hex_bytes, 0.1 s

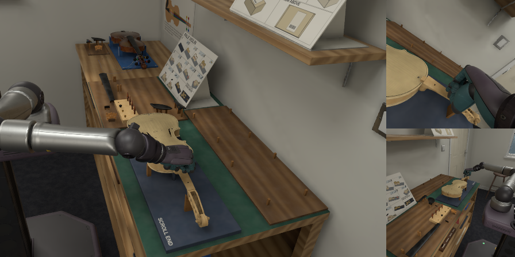R 22 651 822, 26 94 21, 88 -32 36, 0, tips 21 44 81, 17 48 124, 6 44 74, -10 40 66, -22 39 60. Base. Camera 775, 4 52 86, 100 -8 0

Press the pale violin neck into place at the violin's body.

800800800800800800FFF800800800800800800800800800800800800800800800800800800
